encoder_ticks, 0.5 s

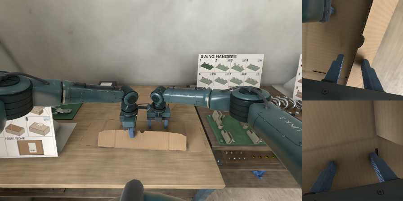R joints 78 19 -100 69 84 -73 60, 535 -95 15, 1 0 -100, -14 -99 0, 70. L joints 93 11 -117 77 101 -67 -34, 487 34 53, -3 1 -100, -99 13 3, 37. Torso joints 422. Base. Camera 113 -10 541, 77 -9 -63, -12 -99 0
2936,2260,910,2830,3004,1218,2731,70,3105,2169,719,2929,3195,1291,1658,37,422,0,0,2048

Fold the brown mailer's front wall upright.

2927,2261,909,2825,3005,1226,2722,70,3143,2217,674,3133,3122,1354,1817,18,419,0,0,2048
